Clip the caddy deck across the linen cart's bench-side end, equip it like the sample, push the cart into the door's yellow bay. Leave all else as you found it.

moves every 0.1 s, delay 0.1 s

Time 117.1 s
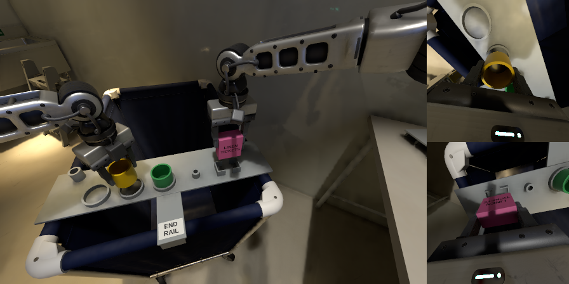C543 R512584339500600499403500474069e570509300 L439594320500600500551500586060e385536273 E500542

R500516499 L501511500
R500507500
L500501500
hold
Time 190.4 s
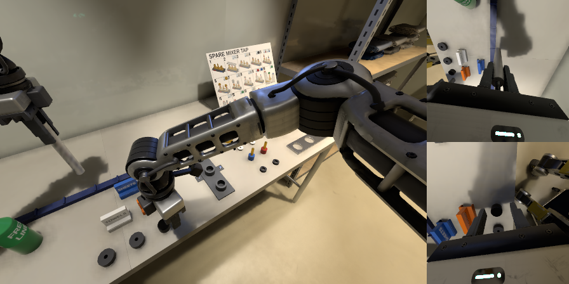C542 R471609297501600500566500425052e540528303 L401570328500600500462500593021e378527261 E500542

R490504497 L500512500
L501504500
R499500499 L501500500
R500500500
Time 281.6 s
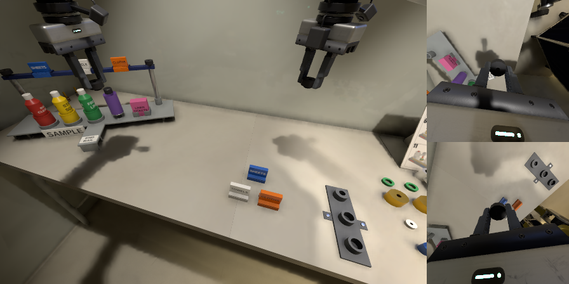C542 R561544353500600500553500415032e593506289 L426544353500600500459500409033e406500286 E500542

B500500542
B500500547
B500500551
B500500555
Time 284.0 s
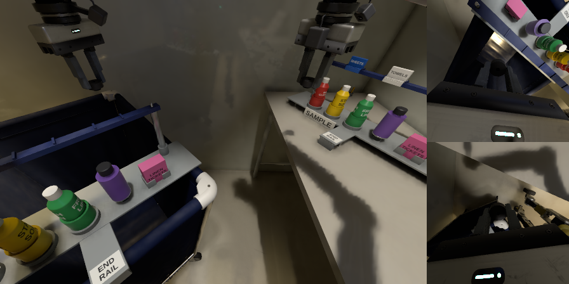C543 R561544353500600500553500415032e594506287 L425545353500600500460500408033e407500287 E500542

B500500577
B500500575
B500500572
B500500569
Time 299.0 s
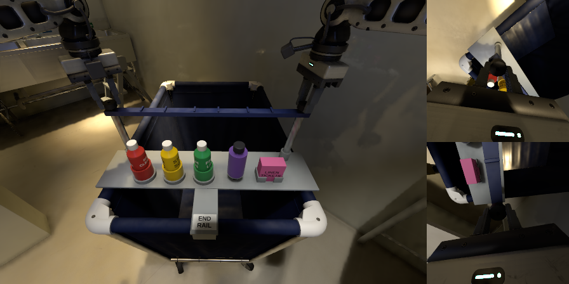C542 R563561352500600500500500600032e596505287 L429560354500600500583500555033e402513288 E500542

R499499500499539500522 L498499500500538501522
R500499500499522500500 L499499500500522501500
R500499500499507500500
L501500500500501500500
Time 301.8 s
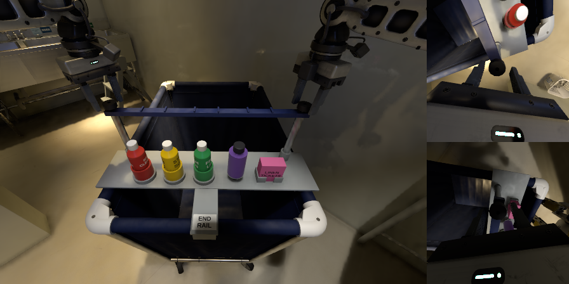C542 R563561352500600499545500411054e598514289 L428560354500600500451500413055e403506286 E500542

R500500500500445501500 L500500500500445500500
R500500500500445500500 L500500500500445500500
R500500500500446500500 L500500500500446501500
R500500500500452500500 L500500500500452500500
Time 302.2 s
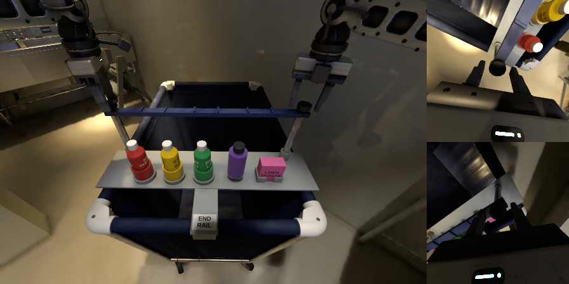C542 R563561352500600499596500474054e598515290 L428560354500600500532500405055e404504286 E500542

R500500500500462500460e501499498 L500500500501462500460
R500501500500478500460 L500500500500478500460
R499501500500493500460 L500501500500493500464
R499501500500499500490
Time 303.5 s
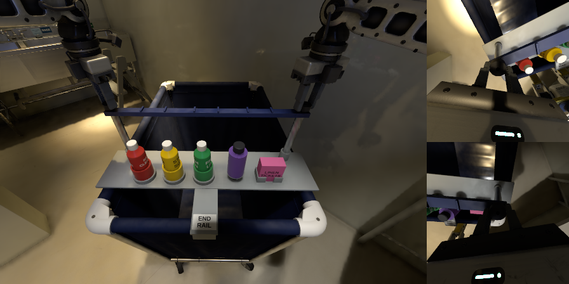C542 R563561352500600500595500530032e598515290 L428560354499600500578501437034e405503286 E500542

R499501500500545500500 L500501500499544500500
R499501500500552500500 L500501500499552500500
R499501500500555500500 L500501500499555500500
R499501500500556500500e499495500 L500501499499555500500
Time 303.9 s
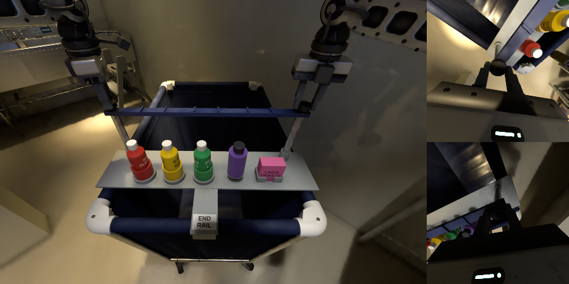C542 R563561352500600500595500469032e598515290 L428560354499600500527500404034e404504286 E500542

R499501500500556500500 L500501499499555500500
R499501500500556500500 L500501499499555500500
R499500500500556500500 L500501499499555500500
R499500500500555500500 L500501498498556501500
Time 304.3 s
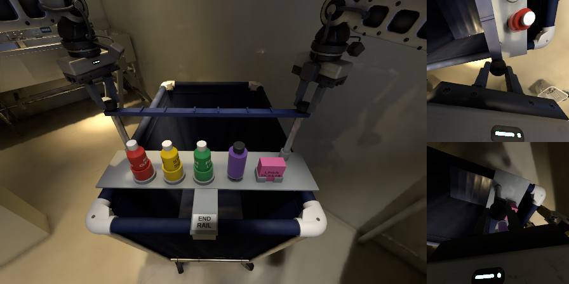C542 R563561352500600500540500408032e598513289 L428560354500600501447500415034e403506286 E500542

R499500500499555500500e498495500 L500500498498556501500e501502501
R499500500499555500500 L500500498499555501500
R499500500500555500500 L500500498499555501500
R499500500500556500500 L499500498499555501500
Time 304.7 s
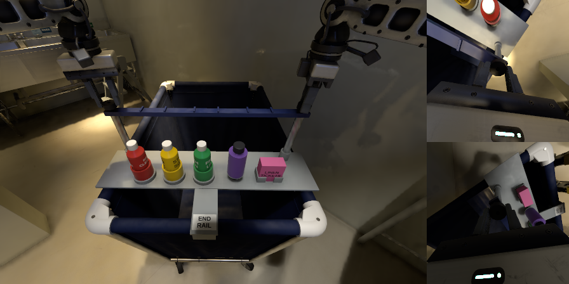C543 R563561352500600500459500409032e598512289 L428560354500600501401500483033e403508287 E500542

R499500500500556500500 L499500498499555501500
R499500500500555500500e498494500 L499500498499555501500
R499500500500555500500 L499500498499555501500
R499500500500555500500 L498500498499555500500
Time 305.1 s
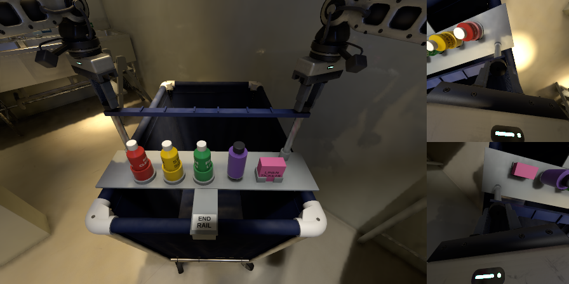C543 R563561352500600500405500470032e598510288 L429560354500600500422500562033e402510287 E500542

R499500500499555500500 L498500498499555500500e499501500
R499500500499555500500 L498500498499555501500
R499500500499556500500 L498500499499555501500
R499500500499556499500 L498500499499555500500
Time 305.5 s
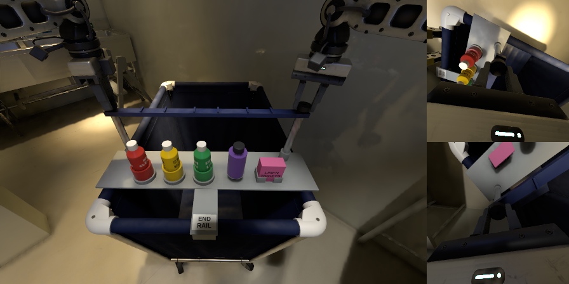C542 R563561352499600500413499550032e597509288 L429560354499600500494500600033e402511287 E500542

R499500500499555500500e496492499 L498500499499556500500
R499500500499555500500 L498500499499556501500
R499500500499555500500 L498500500499555501500e501501501
R499500500499554500500 L498500500499553501500
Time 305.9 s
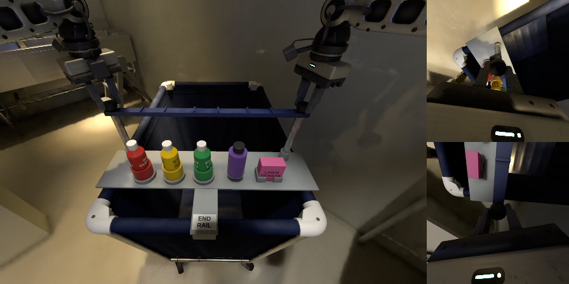C542 R563561352499600500480499598032e596506288 L429560354500600501570500571033e401513288 E500542

R499500500499548500500 L498500500499547501500
R499500500499538500521 L499500500499538501521
R499500500499522500500 L499500500500522501500
hold
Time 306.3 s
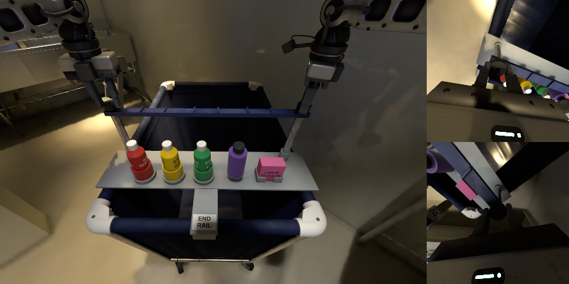C542 R563561352500600501548500588050e596504287 L428560354500600500600500509042e401514288 E500542

L500500500500501500500
R501500500499497500500 L501500500500498500500
R500500500500484500500 L500500500500485500500
R500500500500469501500 L500500500500469500500
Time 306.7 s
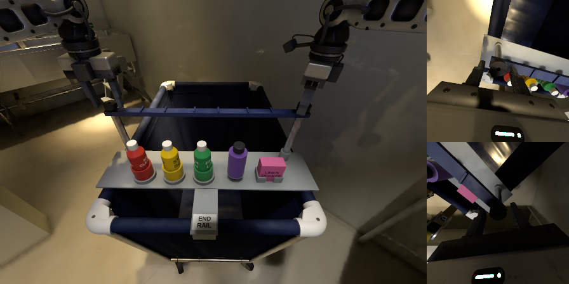C542 R563561352500600499553500585053e595504288 L428560354500600500600500503054e401514288 E500542

R500500500500457501500 L500500500500456500500e502494500
R501500500500449500500 L500500500500449500500
R500500500500446500500 L500499500501446500500
R500500500501445500500 L500500500500445500500
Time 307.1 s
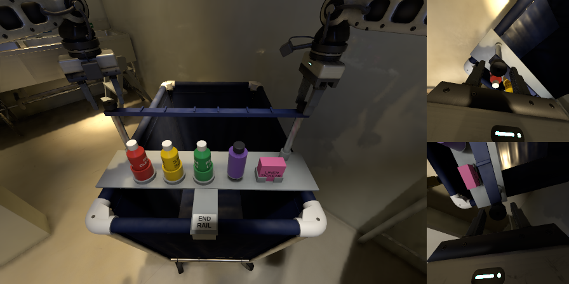C542 R563561352500600499495501600053e596506288 L428560354500600500580501560054e401512288 E500542

R500500500501445500500e501502501 L500500500500444500500
R500500500500445500500 L500500500500445501500
R500500500500445500500 L500500500501445500500
R500500500500445500500 L500500500501445500500
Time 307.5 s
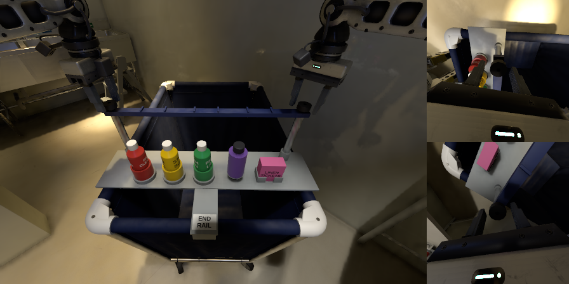C542 R563561352500600500423500563053e597508288 L428560354499600499509501600054e402512288 E500542

R500500500500444500500 L500500500500445500500e502493499
R500500500500445501500 L500500500500445500500
R500500500500445501500 L500499500501445500500
R500500500500445500500 L500500500501445500500
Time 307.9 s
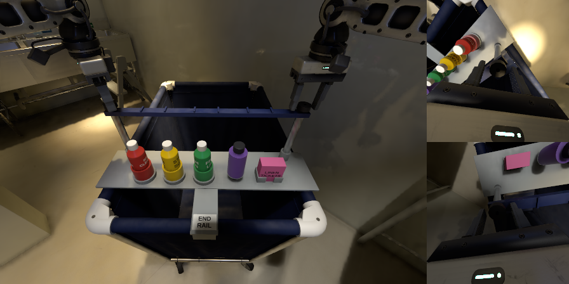C542 R563561352500600499401500485053e597510289 L428560354499600499432500574054e402510287 E500542

R500500500500445500500e500501500 L500500500500444500500
R500500500500445500500 L500500500500444500500
R500500500500445501500 L500500500500445500500
R500501500500445501500 L500500500500445500500
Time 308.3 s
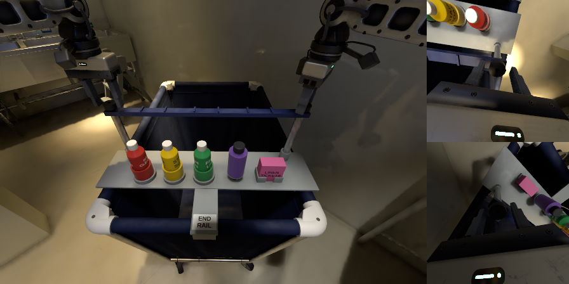C542 R563561352500600500445500416053e598511289 L428560354500600500400500498054e402508287 E500542

R500500501501445500500 L500500500500445501500e503493499
R500500500500444500500 L500500500501445501500
R500500500500444500500 L500500500501445500500
R500500500500445500500 L500500500500445500500
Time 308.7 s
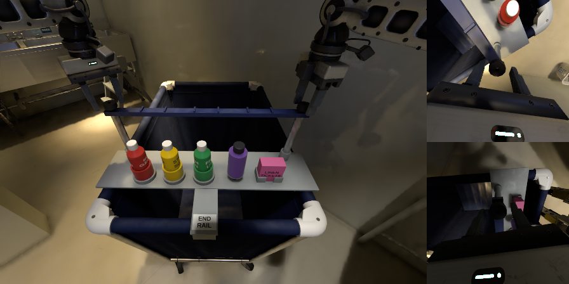C542 R563561352500600500515500401053e598514289 L428560354499600500427499432054e403506287 E500542

R500500500500445500500e500500500 L500500500500445500500
R500500500500445501500 L500500500501445500500
R500500500500445501500 L500500500501445500500
R500500500500446500500 L500500500500446500500
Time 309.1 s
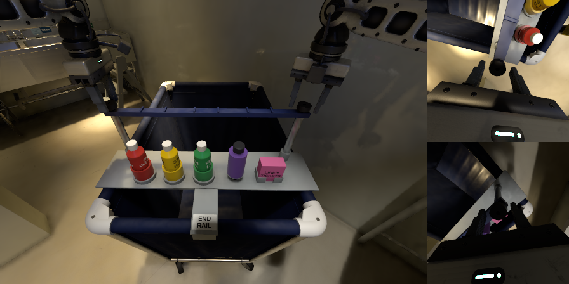C542 R563561352499600500589500454053e598514289 L428560354499600500512500401054e404505286 E500542

R500500500500453500500 L500500500500453500500e504493500
R500500500500462500460 L500500500500462500460
R500501500500478500460 L500500500500478500460
R499501500500493500466 L500501500500493500460
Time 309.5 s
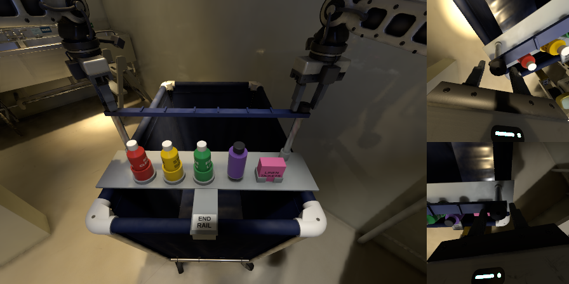C542 R563561352500600499597500523034e598516290 L428560354499600500574500432049e405502286 E500542

L500501500500499500490
L500501500500500500490
L500501500500500500490
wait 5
R499501500500515500500 L500501500500516500500
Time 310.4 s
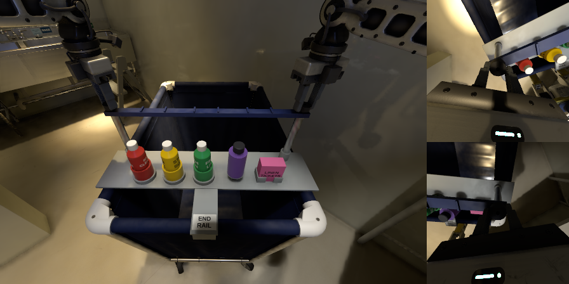C542 R563561352500600500596500529033e598516290 L428560354499600500578501437034e405502286 E500542

R499501500500532500500 L500501500500533500500
R499501500500545500500e500494498 L500501500499544500500
R499501500500552500500 L500501500499551500500
R499501500500555500500 L500501499499555500500
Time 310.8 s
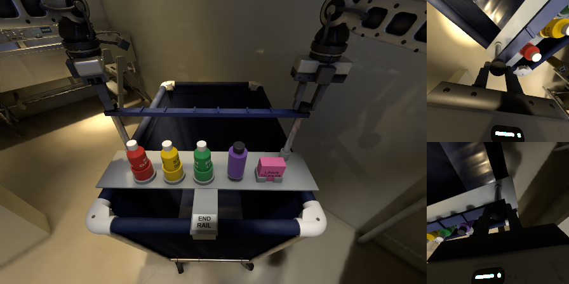C542 R563561352500600500598500479033e598515290 L428560354499600500537501407034e404504286 E500542

R499501500500555500500 L500501499499555500500
R499501500500556500500 L500501499499555500500
R499501500499556500500 L500501499498556500500e500503501
R499501500499556500500 L500501499498556500500
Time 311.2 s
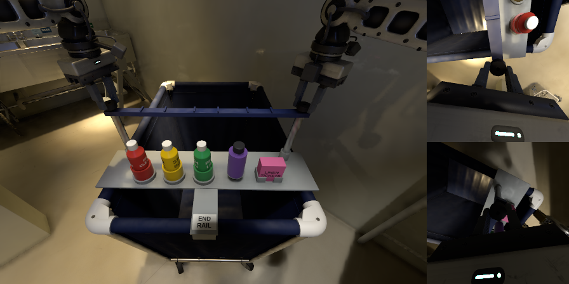C542 R563561352499600500550500413033e598514289 L428560354499600501456501410034e403506286 E500542

R499501500499556500500 L500501498499555501500
R499501500499556500500 L500501498499555501500
R499501500499555500500e497493500 L500501498498555501500
R499501500499555500500 L500501498498555501500
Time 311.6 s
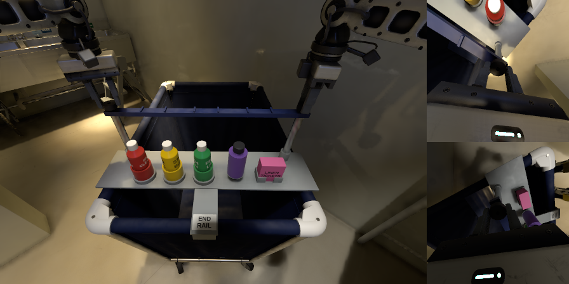C542 R563561352500600500469500405033e598513289 L428560354500600501404500473034e402508287 E500542

R499501500499556500500 L499501498499555501500
R499501500499556500500 L499501498499555501500e500501501
R499501500500556500500 L499501498499556501500
R499501500500556500500 L499501498499556501500
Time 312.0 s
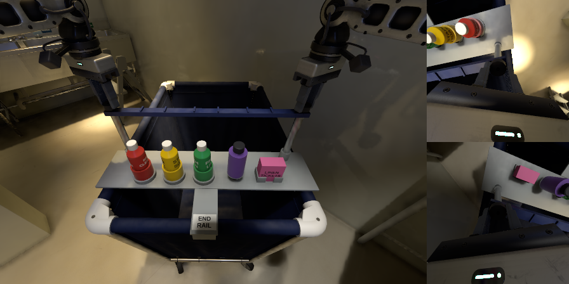C542 R563561352500600500409500459033e598510289 L428560354500600500416500553034e402510287 E500542

R499501500500556500500 L499501498499555501500
R499501500500556500500 L498501498499555501500
R499500500500556500500 L498501499499555500500
R499500500500555500500e497493500 L498500499499555500500e499501500
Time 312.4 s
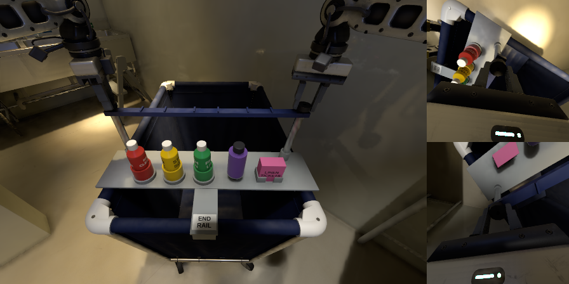C542 R563561352500600500409500541033e597509288 L429560354499600500484500599034e402511287 E500542

R499500500499555500500 L498500499499555500500
R499500500499555500500 L498500499499555501500
R500500500499555500500 L498500499499555501500
R500500500499555500500 L498500499499555501500
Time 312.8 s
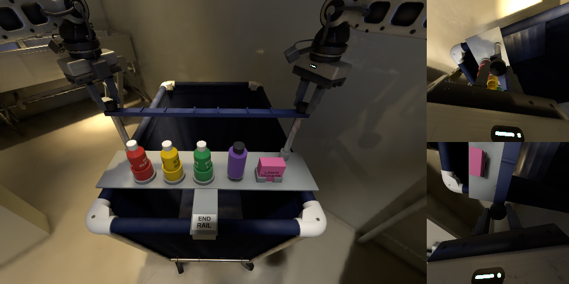C542 R563561352499600500469500595033e597507288 L429560354500600500562500578033e401513288 E500542

R499500500499554500500 L498500500499554501500
R499500500499548500500 L499500500499547501500e502499501
R499500500499538500520e496493499 L499500500499538501521
R499500500499522500500 L499500500500522501500
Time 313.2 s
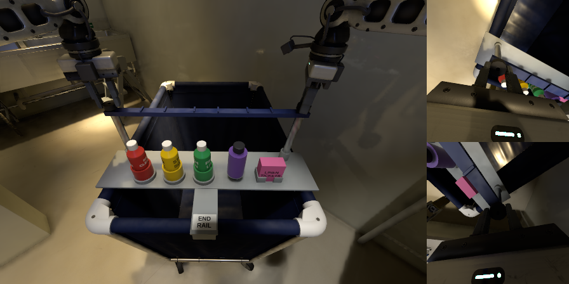C542 R563561352500600500543500590034e596505288 L428560354500600500599500515033e401514288 E500542

R500500500
R501500500499501500500 L500500500500501500500
R501500500500498500500 L500500500500498500500
R500500500500485500500 L500500500500484500500
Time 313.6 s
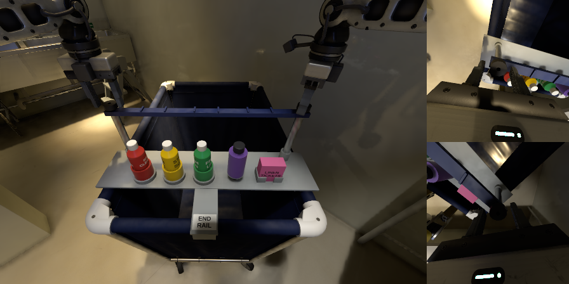C542 R563561352500600500554500584053e595504288 L428560354500600500600500502054e401514288 E500542

R500500500500469500500 L500500500500469500500
R501501500500456500500 L500500500500457500500
R501501500500449500500 L500500500500449501500
R500500500500446500500 L500500500500445501500
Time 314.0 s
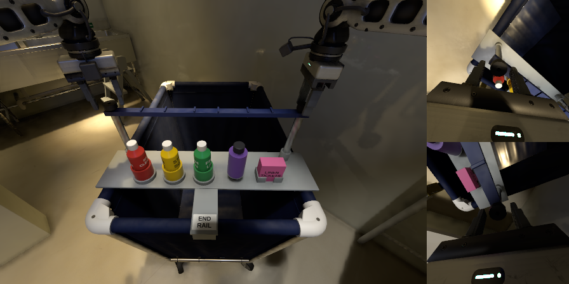C542 R563562352500600500505500600053e596505288 L428560354499600500586501551054e401513288 E500542

R500500500500445500500 L500500500501445500500e500496499
R500500500500445501500 L500500500501445500500
R500500500500445501500 L500500500500445500500
R500500500500445500500 L501500500501445500500
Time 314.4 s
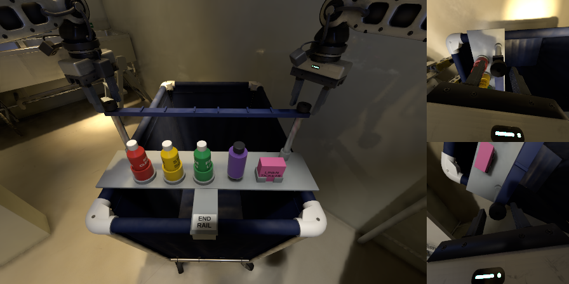C542 R563562352499600499430500571053e597508288 L428560354499600500519501598054e402512288 E500542

R500500500501445500500e501501500 L500500500501445500500e500494498
R500500499500444500500 L499500500501445500500
R500500500500444500500 L500500500500445500500
R500501501500445501500 L500500500500445500500
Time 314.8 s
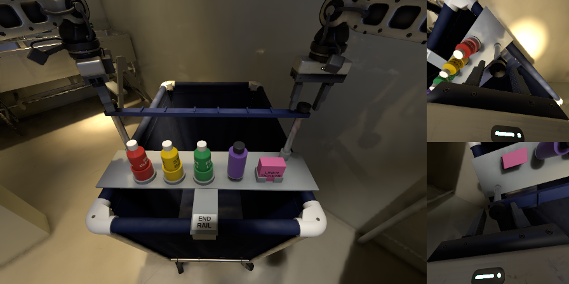C542 R563561352500600499400500495053e597509289 L428560354499600500440499580054e402510287 E500542

R500500500500445501500 L500500500500445500500
R500499499500445500500 L500500500501444500500
R500500500500445500500 L500500500501444500500e501494499
R500500501500445500500 L500500500500445500500
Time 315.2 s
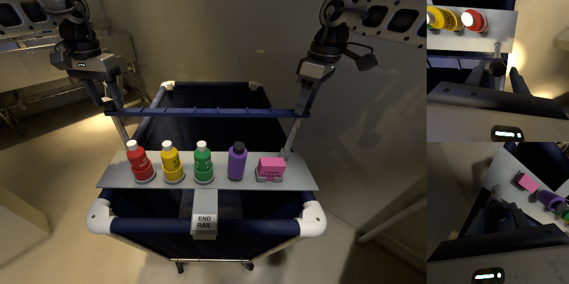C542 R563561352500600499437499422053e598512289 L428560354499600500400499509054e402510287 E500542

R500500500500445501500e500501500 L501500500500445500500
R499500500500445501500 L500500500501445500500
R500500500501445500500 L500500500501445500500
R500500500501445500500 L500500500500445500500
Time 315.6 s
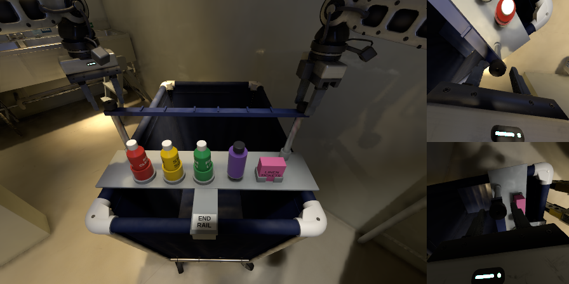C542 R563561352500600499515500401053e598513289 L428560354500600500427500432054e403507287 E500542

R500500500500445500500 L500500500500445500500e503493500
R500500500499445500500 L500500500500445500500
R500500500500445500500 L500500500500445500500
R500500500500445501500 L500500500500445500500
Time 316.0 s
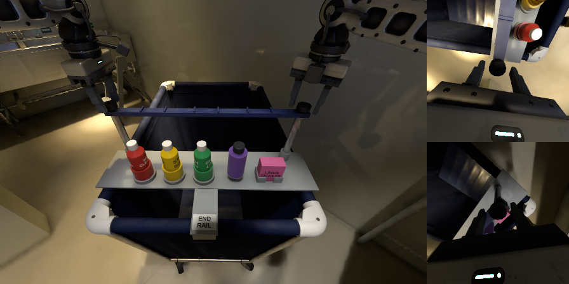C542 R563561352500600499577500437053e598515290 L428560354499600500491500400054e404505286 E500542

R500500500500446500500e500500500 L500500500500446500500
R500500500500452500500 L500500500500453500500
R499500500500462500460 L500500500500462500460
R500501500500478500460 L500500500500478500460
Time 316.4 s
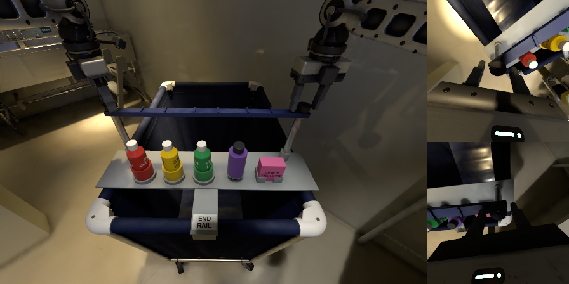C542 R563561352500600500598500517052e598515290 L428560354500600500569500428049e404504286 E500542

R500501500500492500461 L500500500500493500466
hold
hold
hold
R499501500500512500500 L500501500500511500500
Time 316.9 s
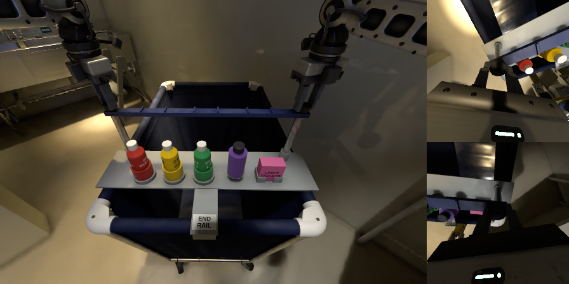C542 R563561352500600500595500530034e598516290 L428560354500600500578500437034e405503286 E500542

R499501500500525500500 L500501500500524500500
R499501500500539500500 L500501500500538500500
R499501500500549500500 L500501500500549500500e499502500
R499501500500553500500 L500500500500553500500
